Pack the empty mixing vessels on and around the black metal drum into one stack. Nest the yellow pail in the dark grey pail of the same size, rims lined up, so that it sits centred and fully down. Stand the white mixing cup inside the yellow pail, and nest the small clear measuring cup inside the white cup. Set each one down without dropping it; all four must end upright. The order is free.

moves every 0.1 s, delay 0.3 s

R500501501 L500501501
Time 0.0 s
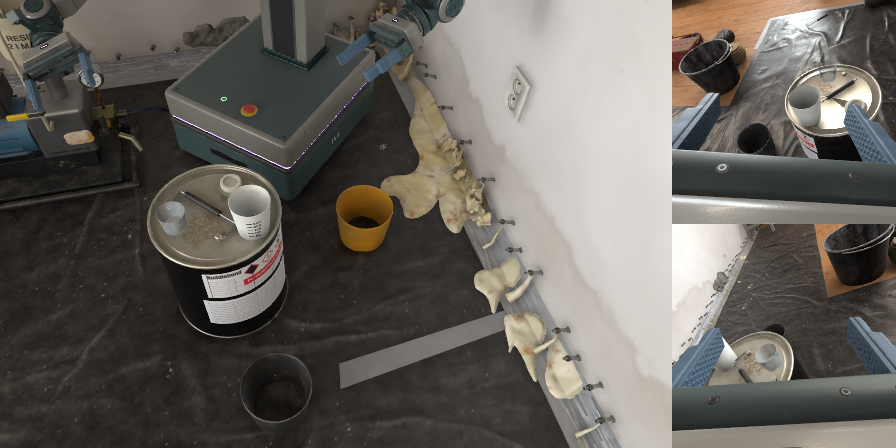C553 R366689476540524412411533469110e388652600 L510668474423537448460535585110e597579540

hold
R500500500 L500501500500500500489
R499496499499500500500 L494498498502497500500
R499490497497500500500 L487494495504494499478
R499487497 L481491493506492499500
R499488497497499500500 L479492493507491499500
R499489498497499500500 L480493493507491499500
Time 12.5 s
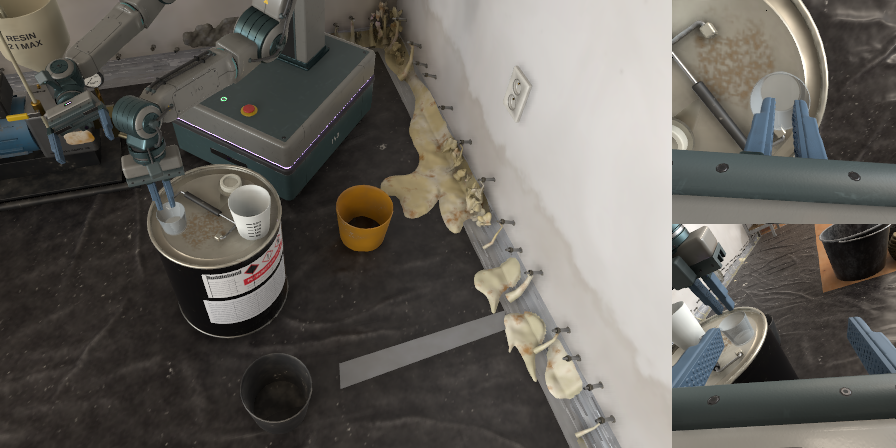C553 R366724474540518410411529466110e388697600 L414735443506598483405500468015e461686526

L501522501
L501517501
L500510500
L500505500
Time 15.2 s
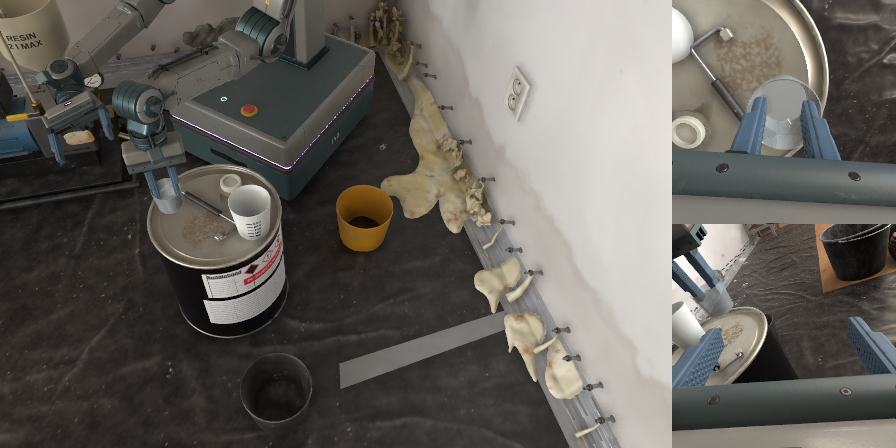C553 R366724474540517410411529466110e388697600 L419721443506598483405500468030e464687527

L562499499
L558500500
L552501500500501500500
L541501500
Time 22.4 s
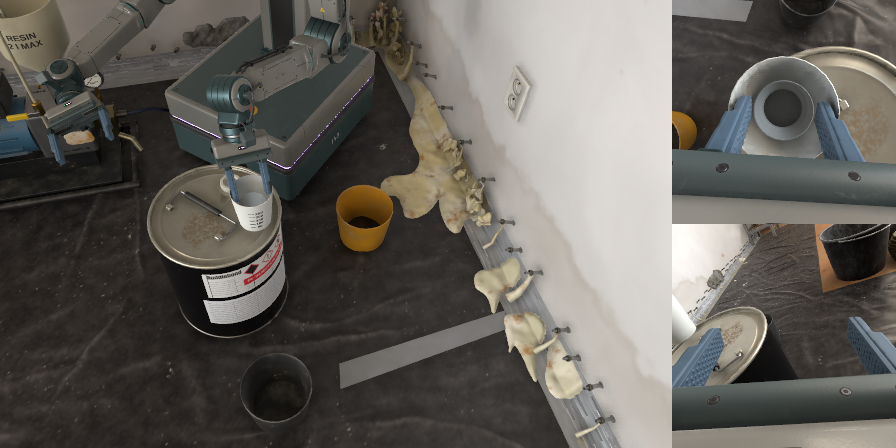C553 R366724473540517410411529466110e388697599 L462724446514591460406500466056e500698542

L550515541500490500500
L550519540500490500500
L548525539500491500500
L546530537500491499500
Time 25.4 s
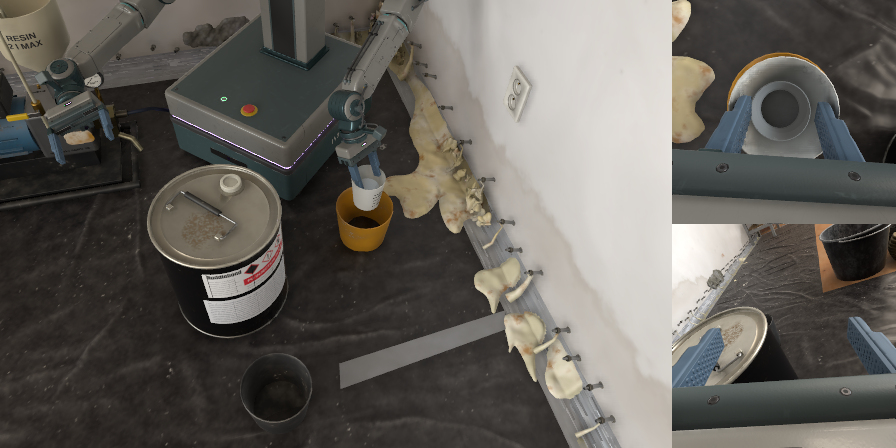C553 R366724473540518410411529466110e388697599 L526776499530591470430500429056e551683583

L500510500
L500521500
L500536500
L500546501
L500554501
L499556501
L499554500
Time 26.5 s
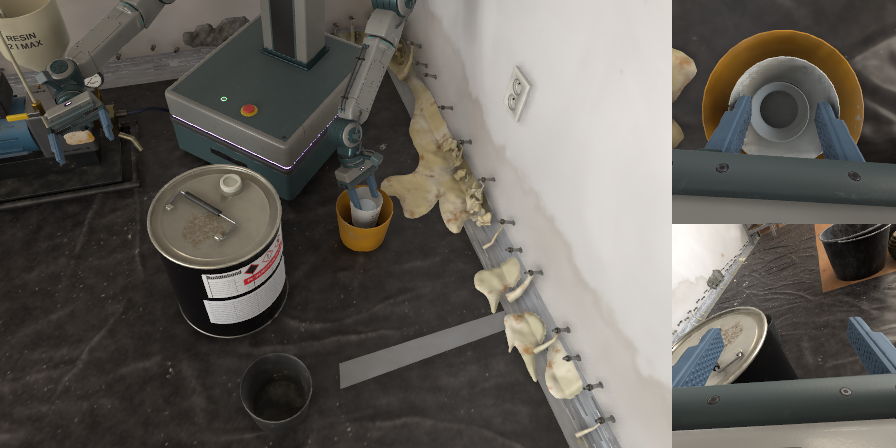C553 R366724473540518410411529466110e388697599 L526801499530591470430500429056e537691577

L500517500
L500511500
hold
hold
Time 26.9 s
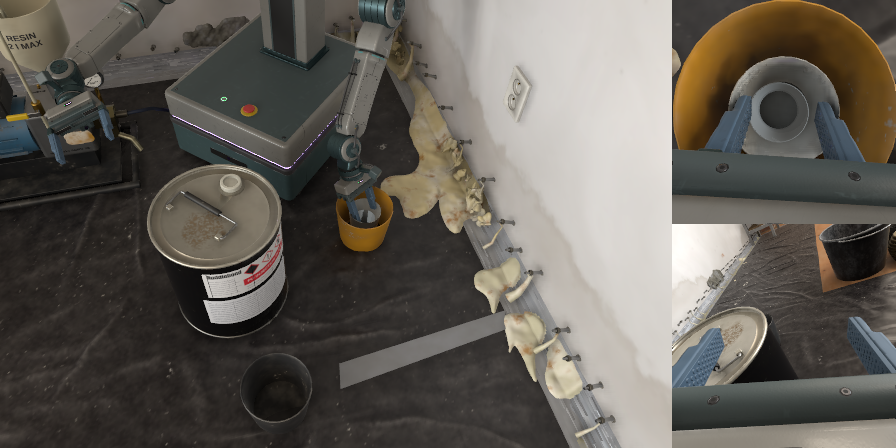C553 R366724473540518410411529466110e388697599 L526812499530591470430500429056e531694571

hold
hold
L500501501500500500490
L500501501500500500490
L500501501500500500490
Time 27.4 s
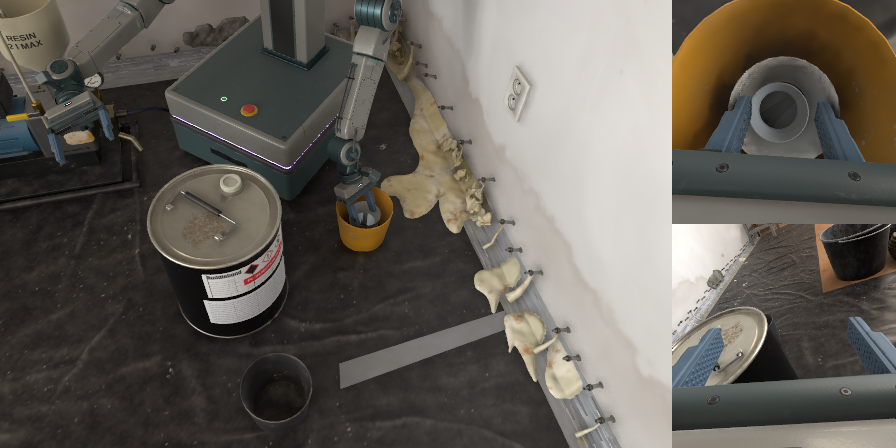C553 R366724473540518410411529466110e388697599 L526814499530591470430500429056e529695569

L500501500500500500496
hold
L500494500
L501484500
L501469500
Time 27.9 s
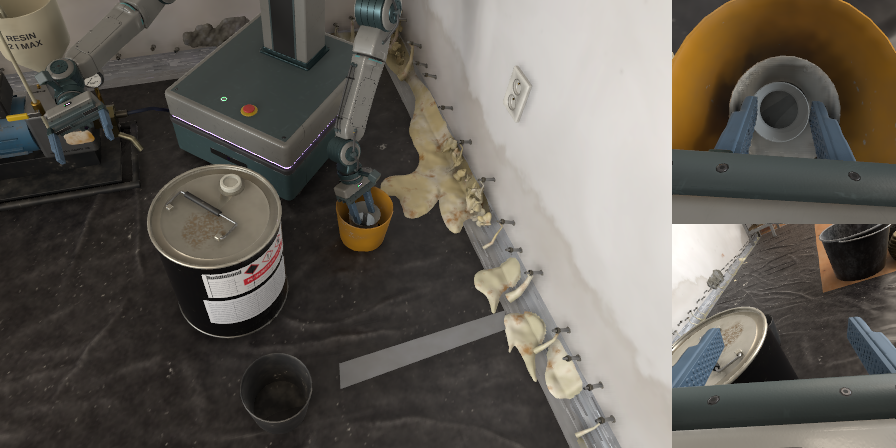C553 R366724473540518410411529466110e388697599 L526814500530591470430500429046e529695569

L501456500499500500500
L507456506494498497500
L515465513488496493500
L523480520483495490500
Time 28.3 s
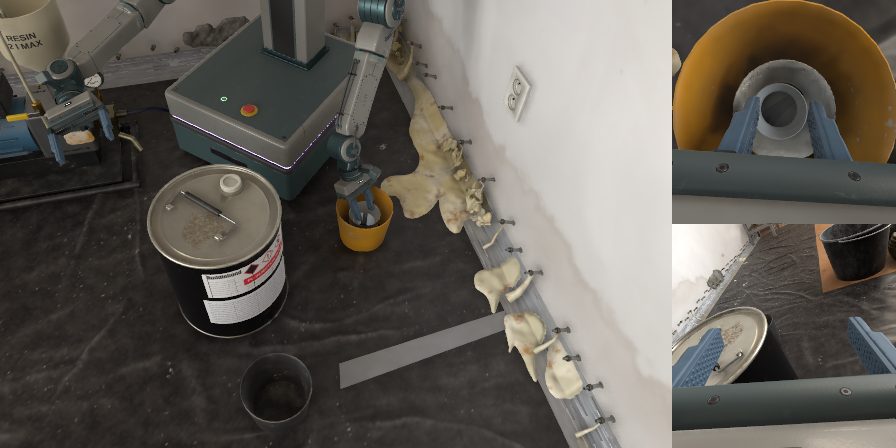C553 R366724473540518410411529466110e388697599 L526810500530591471430500429042e532693572

L526490522481494489500
L525495522481494489500
L523497520483495489500
L518498517486496491500
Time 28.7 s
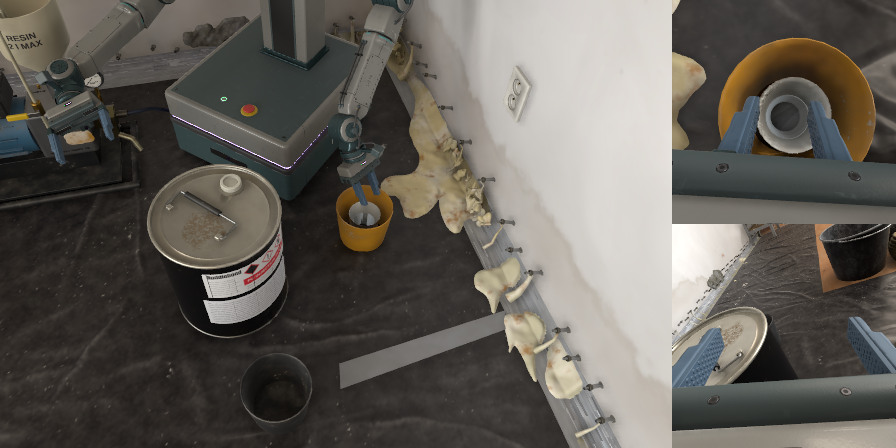C553 R366724473540517410411529466110e388697599 L530797503537585463432497427042e539689583

L513499513489497493500
L507499507
hold
hold
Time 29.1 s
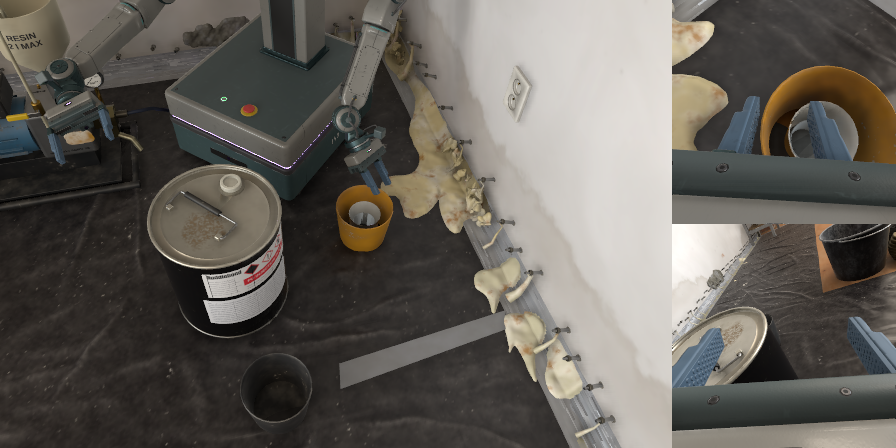C553 R366724473540518410411529466110e388697599 L538795510550570450436491424042e536688590

hold
hold
L500501500
hold
hold
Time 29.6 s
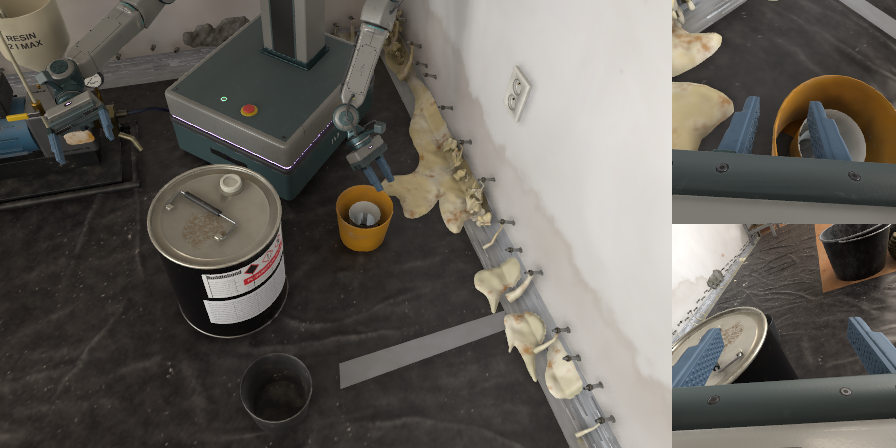C553 R366724473540518410411529466110e388697599 L540795512553566447437489423042e535688591

L499510500
L498518501500500500497
L498525501
L499527501
L499524500
L500519501500500500483
L500512501
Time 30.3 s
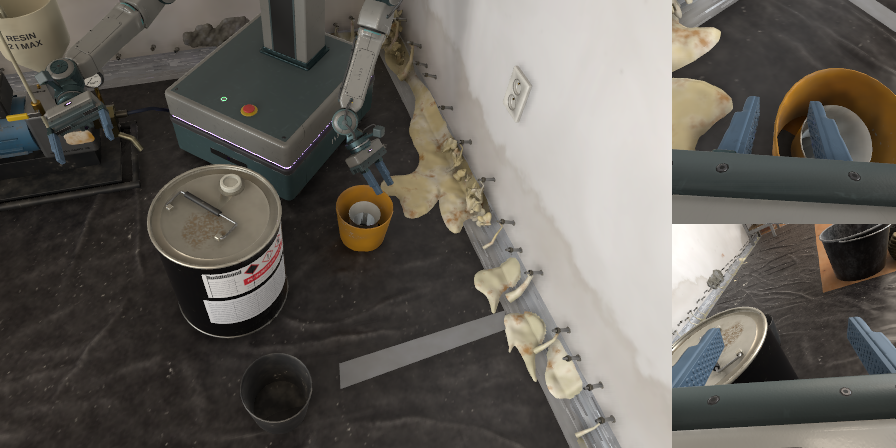C553 R366724473540518410411529466110e388697599 L540799512553566446437489423042e532690589

hold
hold
hold
hold
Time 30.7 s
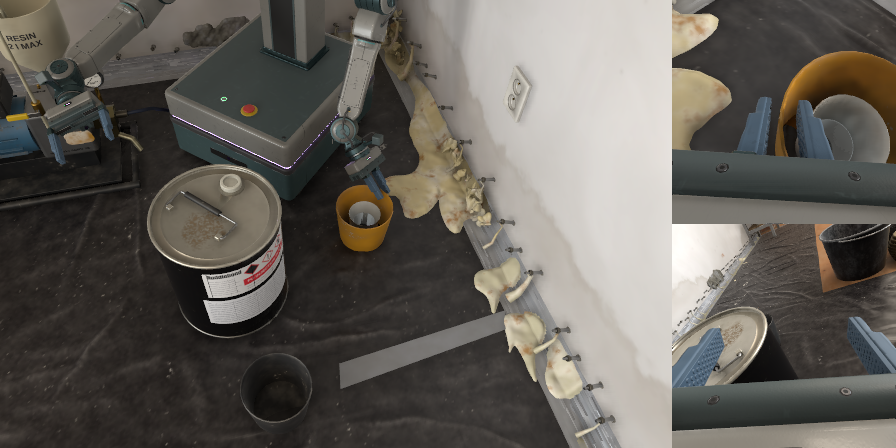C553 R366724473540518410411529466110e388697599 L540806512553565446437488423022e528693584

hold
hold
L501501500
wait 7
L500501500500500500478
hold
hold
hold
hold
hold
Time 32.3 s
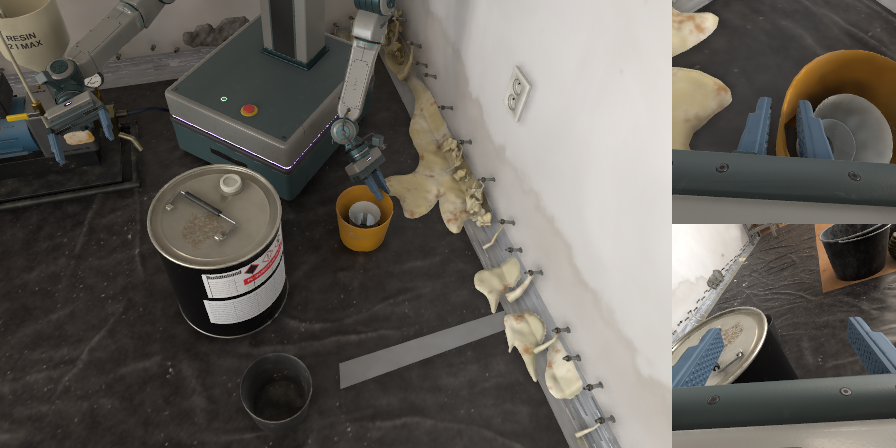C553 R366724473540518410411529466110e388697599 L540806512553566446437489423022e528693583

hold
L500496500
L500489500
L499477497
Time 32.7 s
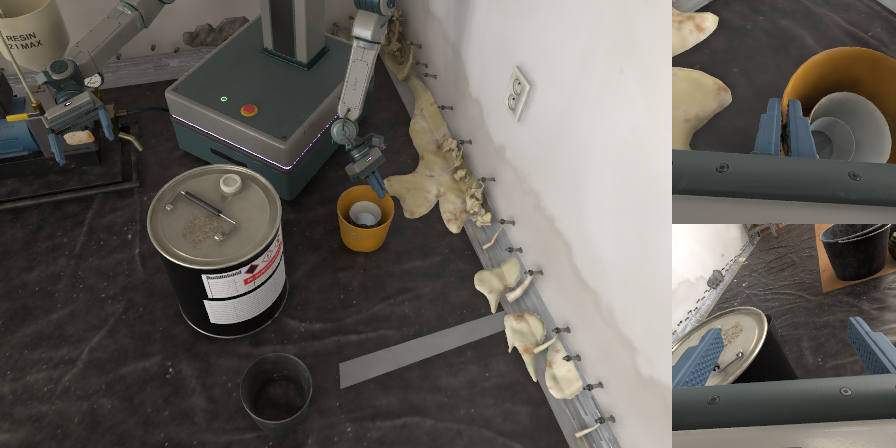C553 R366724473540518410411529466110e388697599 L540806512553566447437489423005e528693583

L498465493499501500500
L493458481499503501500
L489456468499506501500
L484459454499508500500
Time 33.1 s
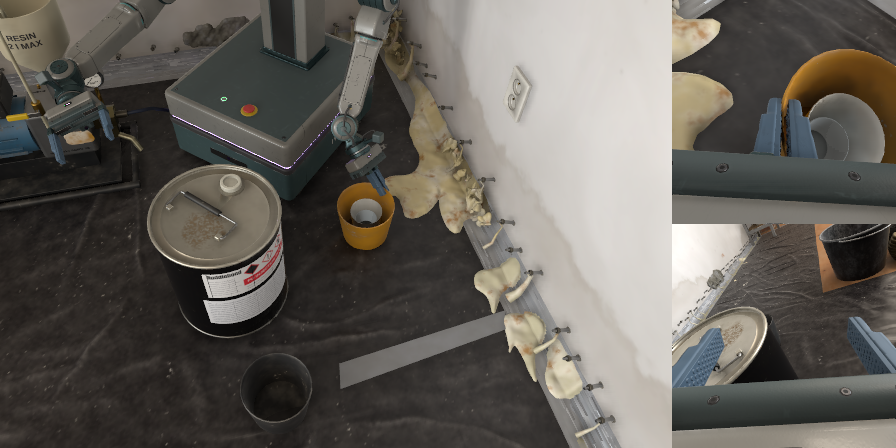C553 R366724473540518410411529466110e388697599 L540802512553566447437489423005e530691586

L483462446499509500500
L481464442499510500500
L481464441499510500500
L480465442499511500500
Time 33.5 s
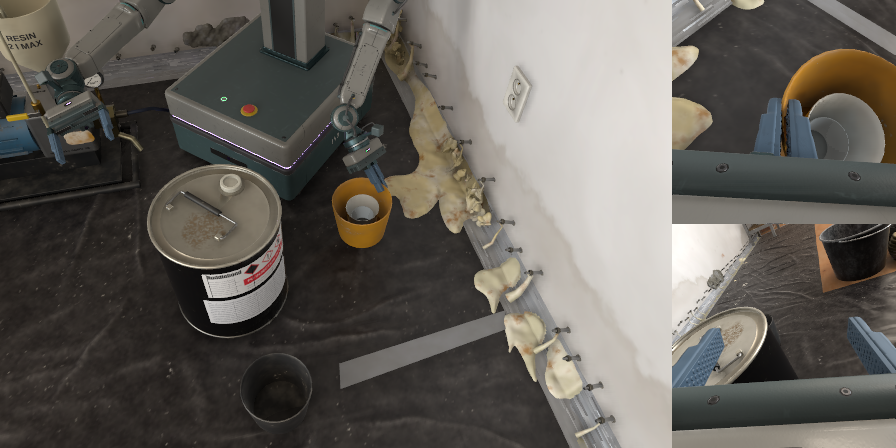C553 R366724473540517410411529466110e388697599 L536787501549566444432489428005e537688589

L480465442499510501500
L481465442499510501500
L481464442499510501500
L481464442499510500500
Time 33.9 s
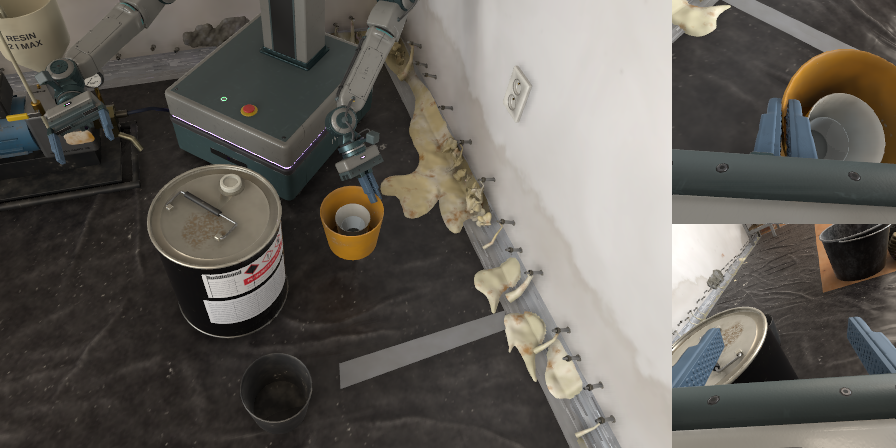C553 R366724473540518410411529466110e388697599 L530775480542566438423489437005e541688582

L480464442498510500500
L480465443498510501500
L480465443499510501500
L481464442499510501500
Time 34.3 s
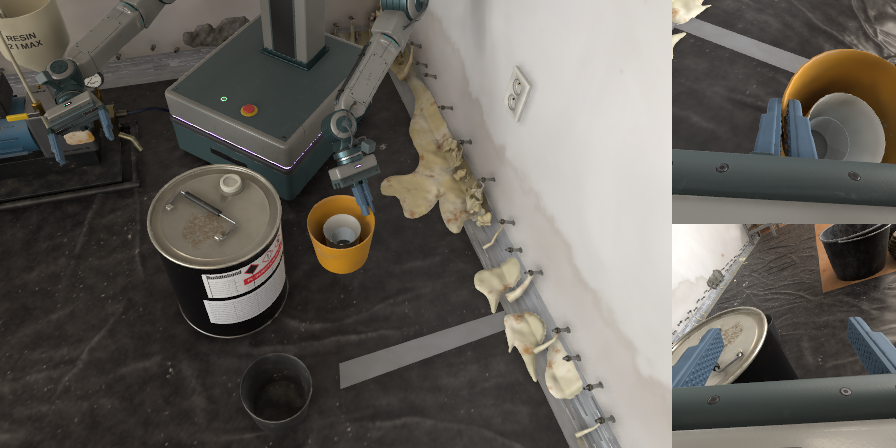C553 R366724473540518410411529466110e388697599 L524763460534566433416489446005e545688570

L480464442499510500500
L480464443499510500500
L480465443499510501500
L479466443499509501500
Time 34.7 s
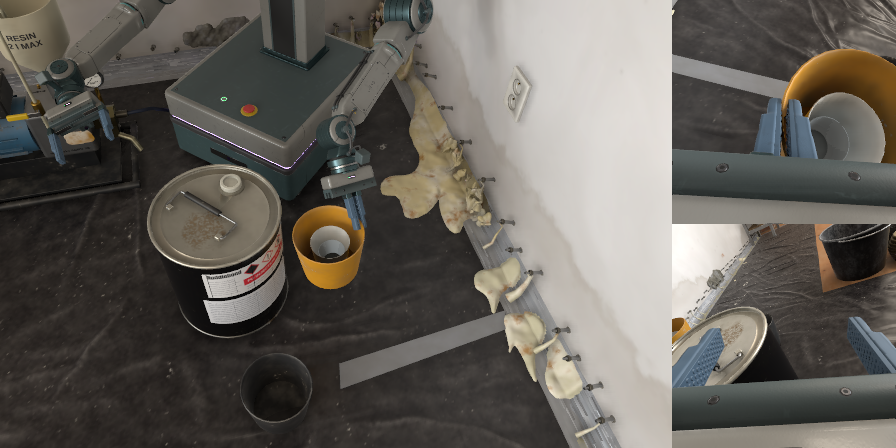C553 R366724473540518410411529466110e388697599 L517751440526566429411488456005e546688556

L479467442499509501500
L478468442499508500500
L478469441499508500500
L476470442499506501500
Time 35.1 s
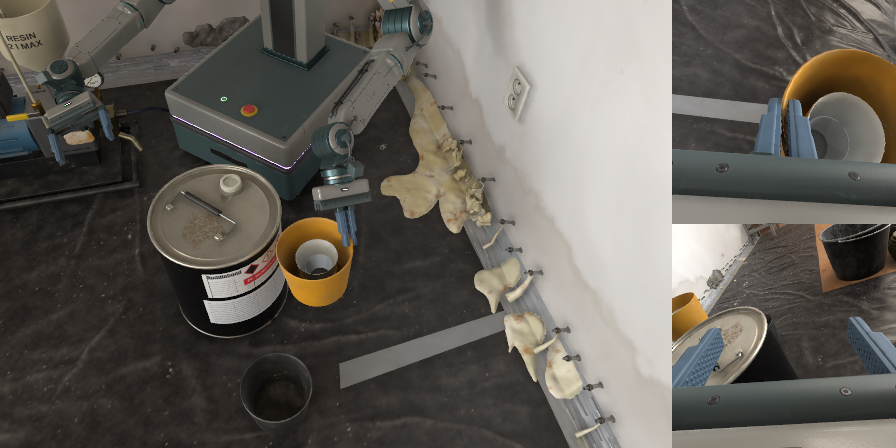C553 R366724473540518410411529466110e388697599 L511739420518566427406488467005e544687541

L476472441499506501500
L475473442499505501500
L476475442500505501500
L477478447500504501500
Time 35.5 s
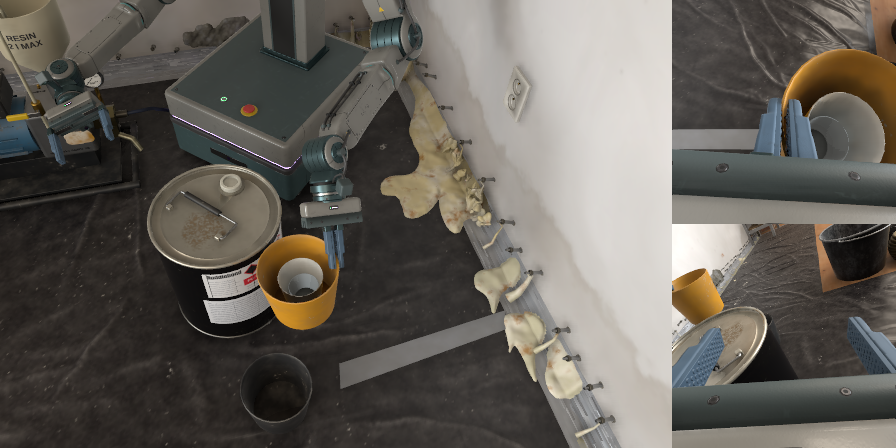C553 R366724473540518410411529466110e388697599 L503729400511565425404488475005e537686525

L480481453
L484486464499502500500
L489490473499502500500
L493494484
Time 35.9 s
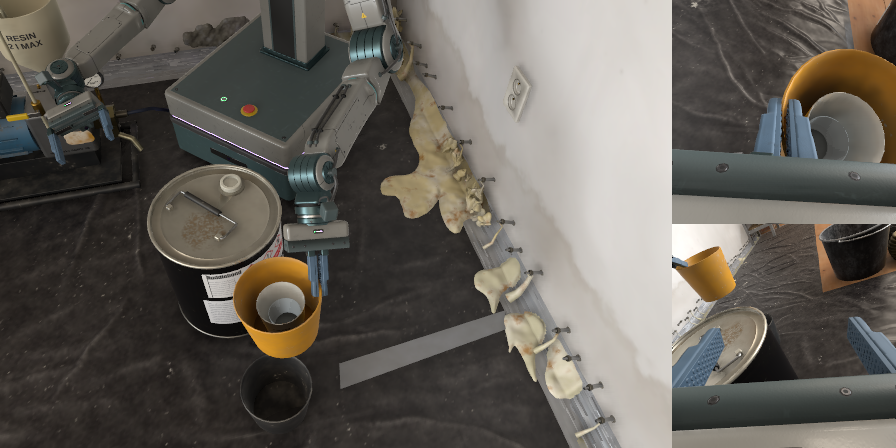C553 R366724473540518410411529466110e388697599 L495720378507566425403488481005e521680504

L497496492
hold
L500499500500500501500
L500499501
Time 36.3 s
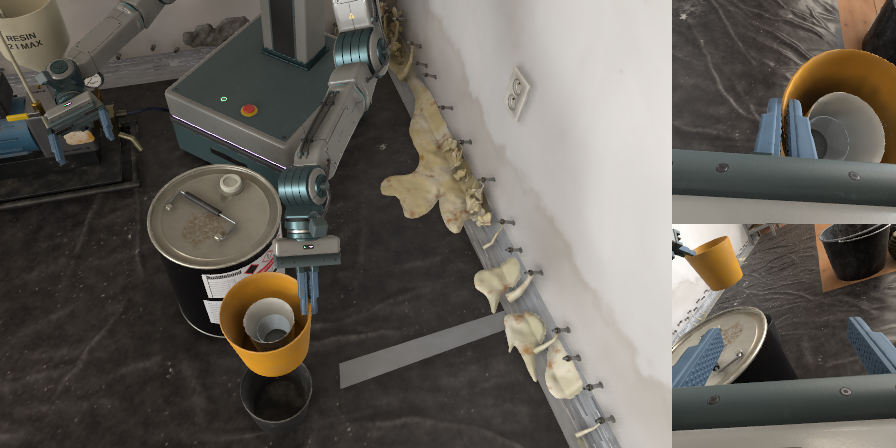C553 R366724473540518410411529466110e388697599 L492718371506565424402489483005e516678499

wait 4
L500498501
hold
hold
hold
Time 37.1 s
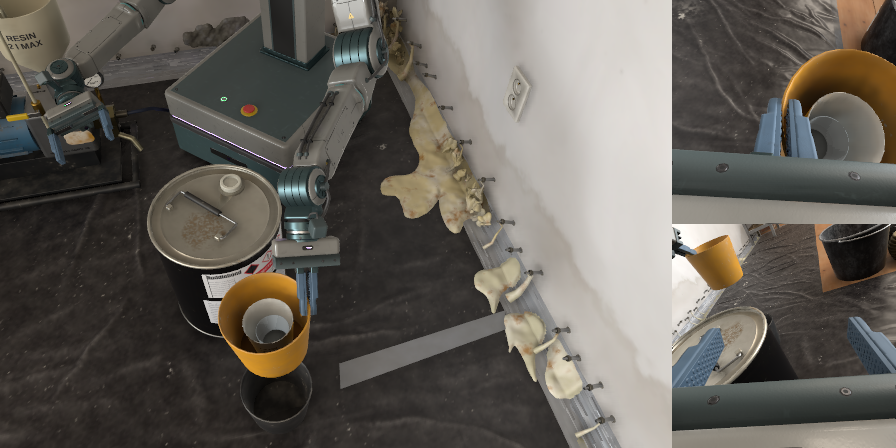C553 R366724473540518410411529466110e388697599 L492718370505566425402488483005e516677498

L500499501
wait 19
R500501501 L500500501
R500504501e500504500 L500503501e500504500
R500510501e500510500 L500509501e500510500
R500517500e500517500 L500516501e500517499
R500523500e500522499 L500522500e500522499
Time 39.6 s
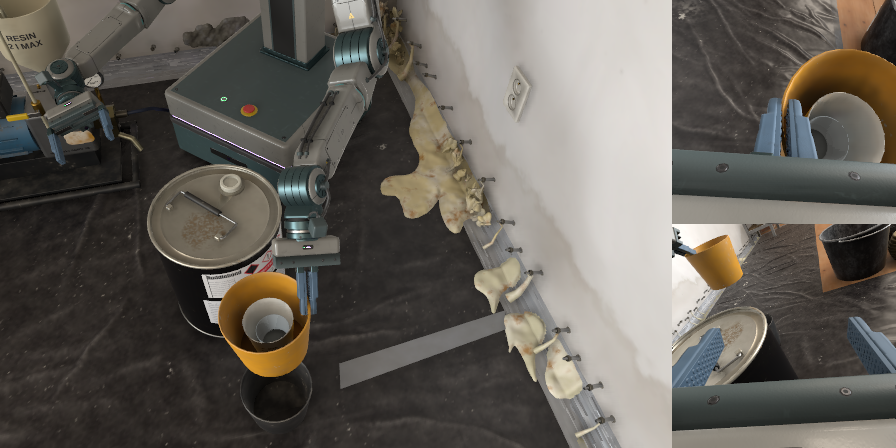C553 R366724473540518410411529466110e388697599 L492718370505566425402488483005e516677498

R500529500e499525499 L500528500e499525500
R500531501e499526499 L500530500e498526500
R500529501e499526499 L500529501e499526500
R500527501e499525500 L500526501e500526500
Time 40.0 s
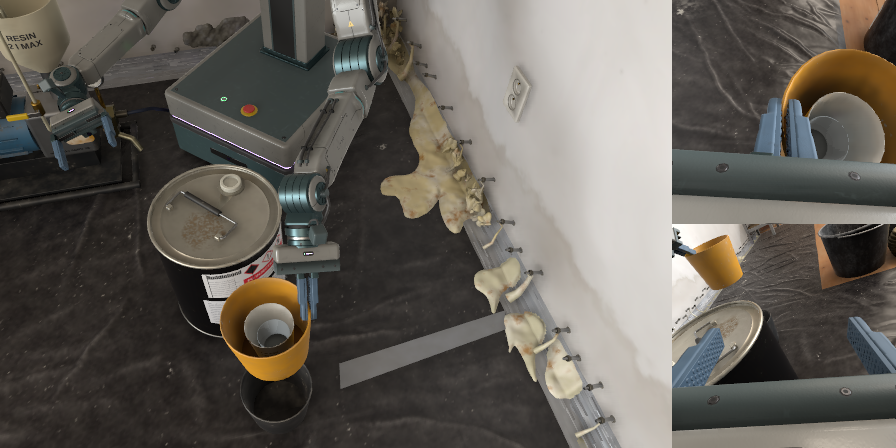C553 R366730473540518410411529466110e388701599 L492724370505566425402488483005e516682498

R500526500e500525499 L500524501e500525500
R500525500e500525500 L500523501e500525500
R500525500e500525500 L500524501e500525500
R500525501e500525500 L500524501e500525500
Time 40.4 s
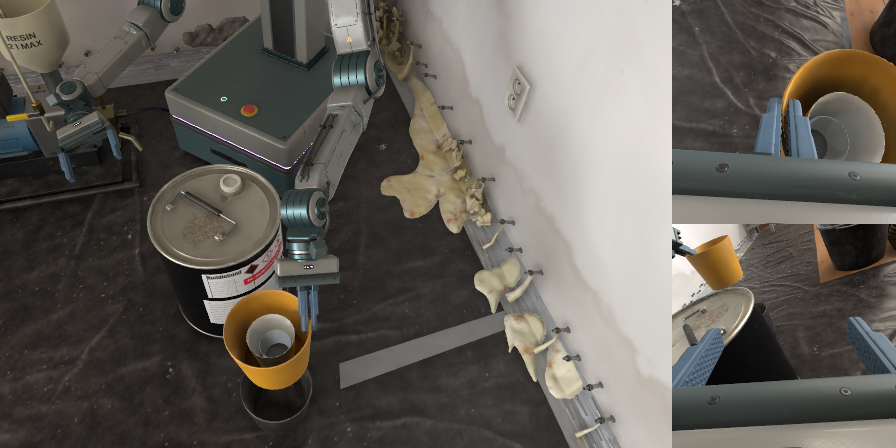C553 R366742473540518410411529466110e388712599 L492735370505566425402488483005e515693498

R500525501e500525500 L500523500e500525499
R500525501e500526500 L500524500e500525499
R500526500e500526500 L500525500e500526499
R500527500e500526500 L500526501e500526500
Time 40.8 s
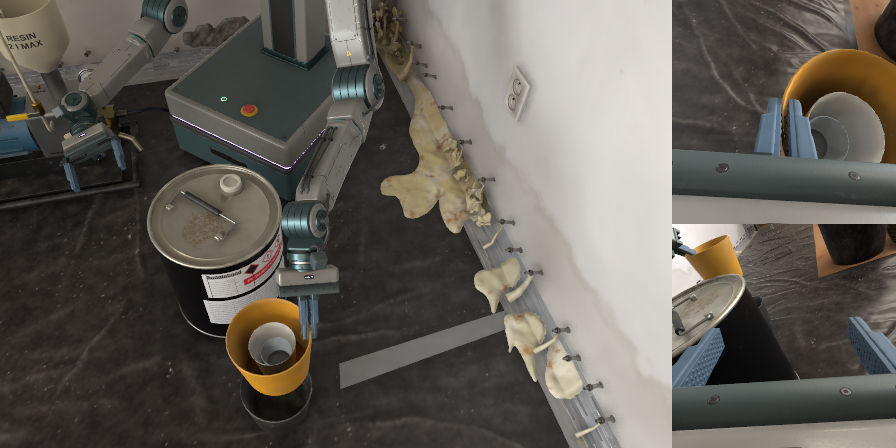C553 R366749473540518410411529466110e387719599 L492742371505566425402488483005e515699498

R500526500e500526500 L500525501e500526500
R500525501e500526500 L499524501e500526500
R500525501e500526500 L500524501e500526500
R500525501e500526500 L500524500e500525500
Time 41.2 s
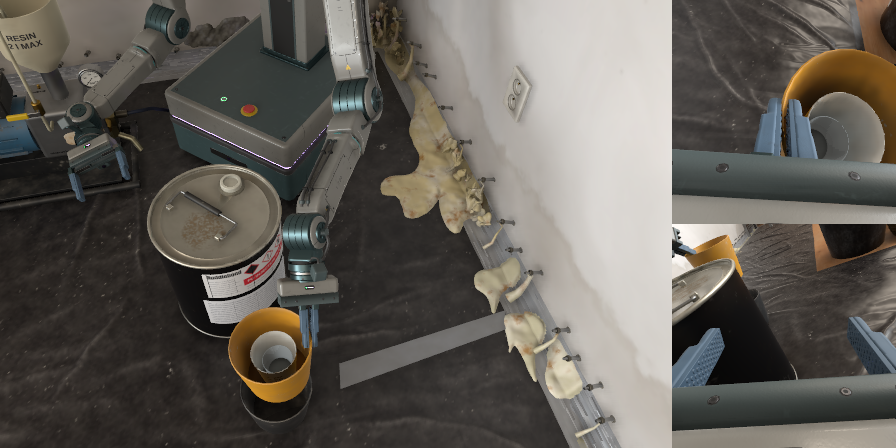C553 R366758473540518410411529466110e387727599 L492751370505566425402488483005e515708498

R500525500e500525500 L500524500e500525500
R500525500e500525500 L500524500e500525499
R500523500e500526500 L500521501e501525500
R500517500e501524501 L500516501e502523500
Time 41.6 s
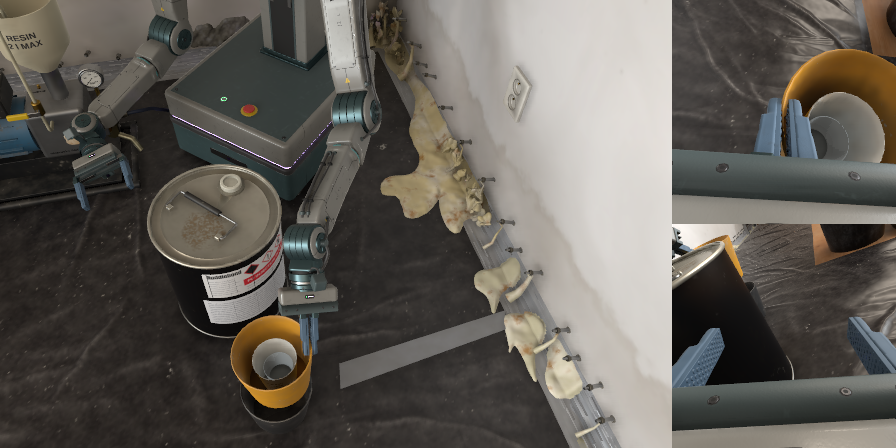C553 R366767473540518410411529466110e388736599 L492760370505566425402488483005e515717498

R500510500e501517501 L500509501e502516499
hold
hold
hold
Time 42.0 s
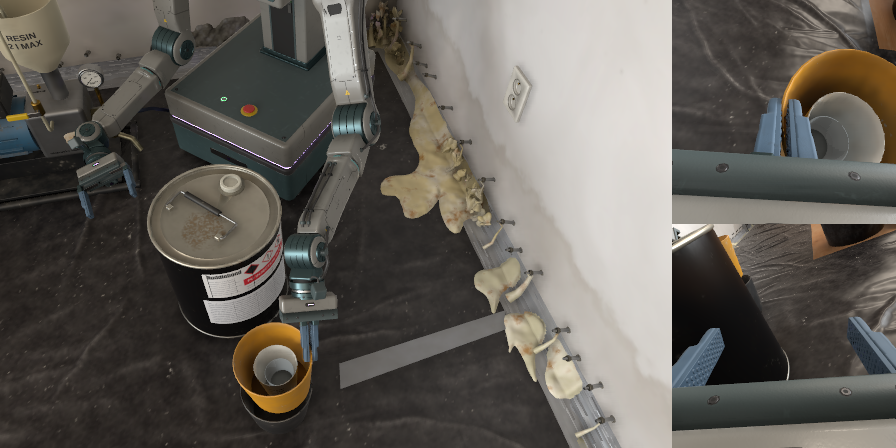C553 R366774473540518410411529466110e388745599 L492767371505566425402488483005e516725498

hold
L499509501500500501500
L499518501500500502500
L499530501
L499537501500500503500
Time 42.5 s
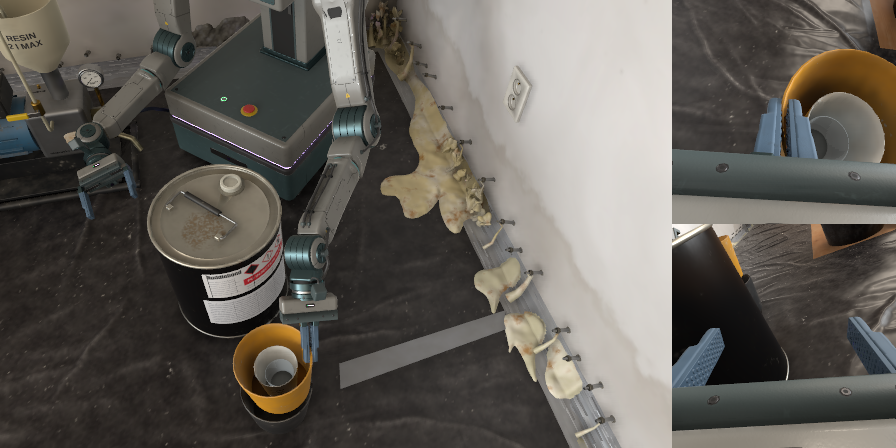C553 R366774473540518410411529466110e388747599 L492768371505566425402488483005e516727498

L499540501500500503500
L499540501501500504500
L499533501
L500527501
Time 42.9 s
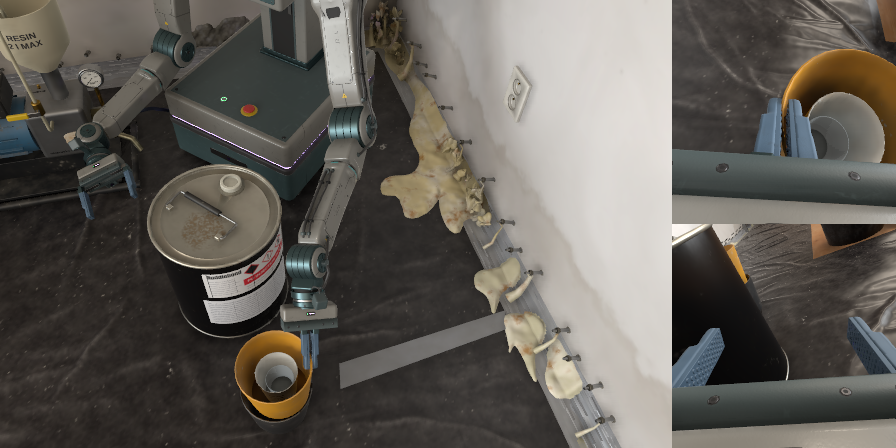C553 R366774473540518410411529466110e388747599 L492778371504566425403486483005e514728498

L499521501
L500518501
L500516501
L500514501
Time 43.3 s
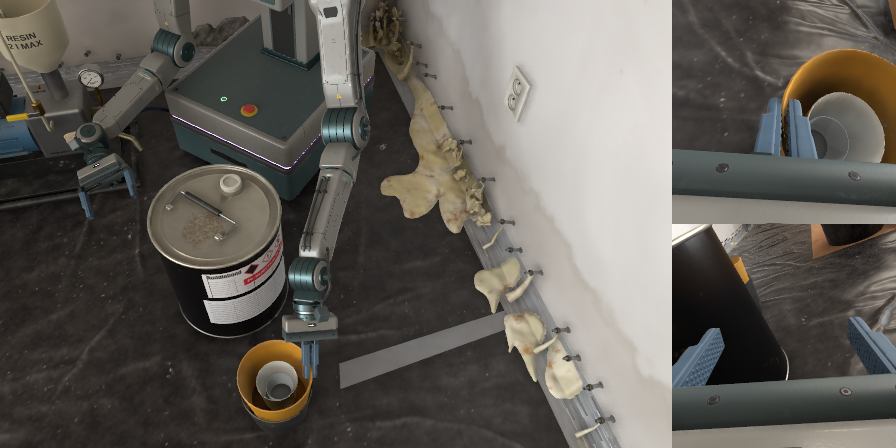C553 R366774473540518410411529466110e388747599 L492789371502567425403484482005e509727496

L500509500
hold
hold
hold
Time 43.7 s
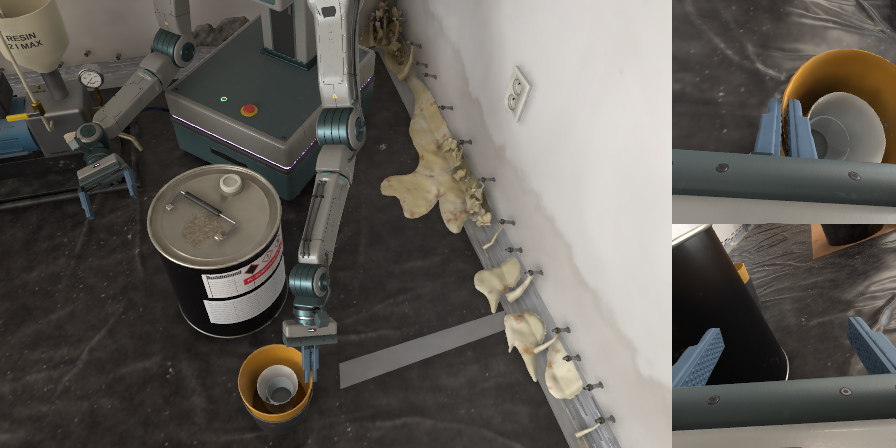C553 R366774473540518410411529466110e388747599 L491795371502567425403484482005e507726495

hold
L500503501
L500502501500500500521
hold
L500501501
hold
L501498500
L501492500
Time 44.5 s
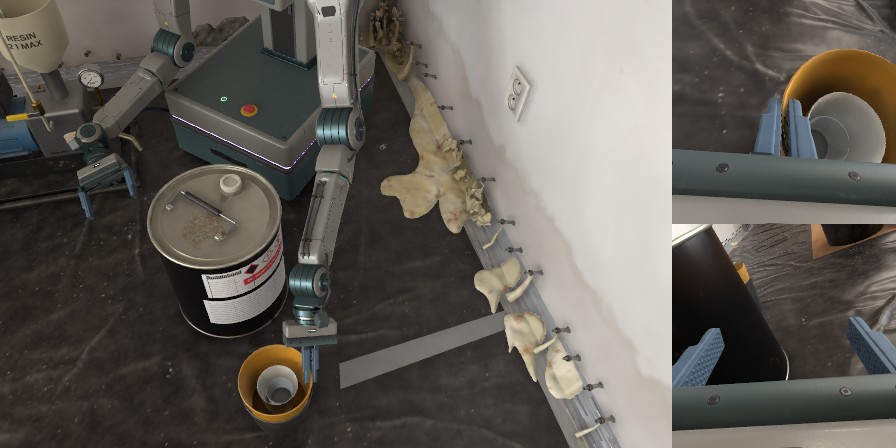C553 R366774473540518410411529466110e388747599 L491795371502567425403484483011e506726494

L501484501
L500470503
L500460507
L501453517
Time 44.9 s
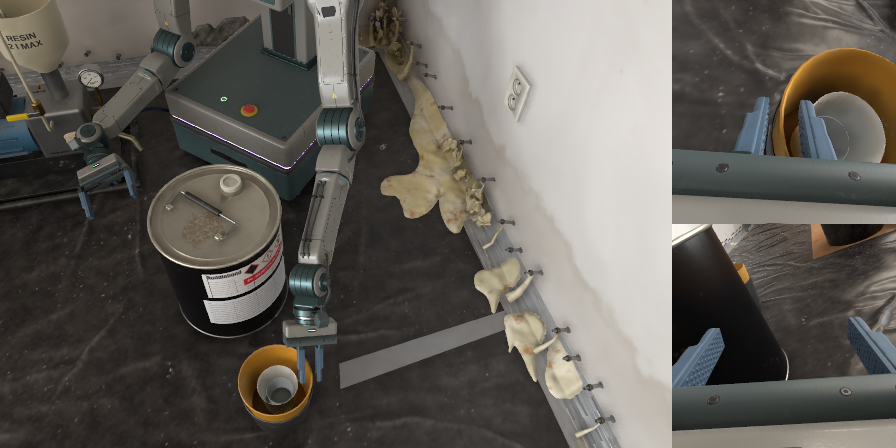C553 R366774473540518410411529466110e388747599 L491794371502567426403484483026e507726495

L501452527500500500508
L502455532
L501461531500500500540
L502469525500500500540
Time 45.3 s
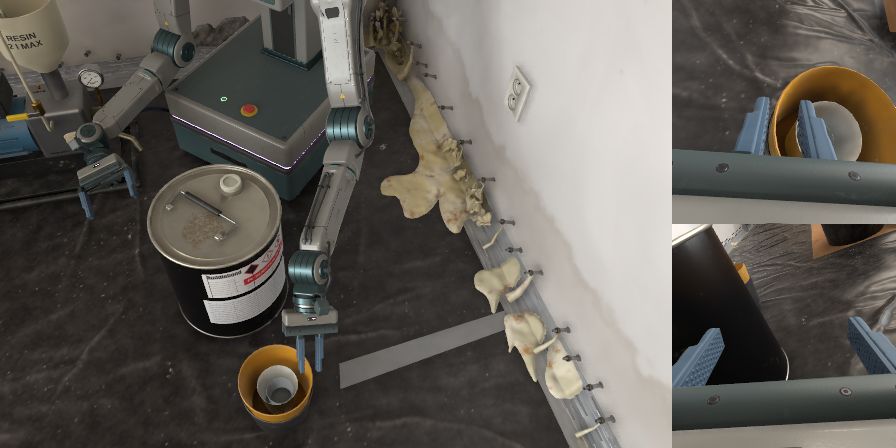C553 R366774473540518410411529466110e388747599 L492782373502567425403484483026e513729500

L501479518500500500540
L501488510500500500537
hold
hold
